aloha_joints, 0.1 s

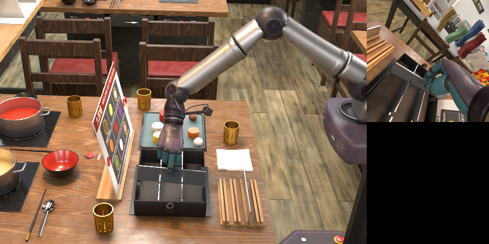R joints 8 61 12 69 -137 -54 60, 645 130 120, 10 12 -99, 1 99 12, 0, tips 14 39 123, 23 53 125, 6 53 124, -10 43 56, -22 42 51. Torso joints 699. Base. Camera 647 1340 1060, -2 -84 -54, -100 1 3
[0.136, 1.068, 0.215, 1.203, -2.397, -0.946, 1.044, 0.00, 0.014, 0.039, 0.123, 0.023, 0.053, 0.125, 0.006, 0.053, 0.124, -0.010, 0.043, 0.056, -0.022, 0.042, 0.051, 0.699, 0.000, 0.000, 0.000]

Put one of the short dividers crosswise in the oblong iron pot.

[0.119, 1.109, 0.194, 1.148, -2.409, -0.992, 1.091, 0.00, 0.015, 0.050, 0.119, 0.022, 0.046, 0.123, 0.005, 0.048, 0.122, -0.011, 0.042, 0.056, -0.021, 0.041, 0.052, 0.699, 0.000, 0.000, 0.000]
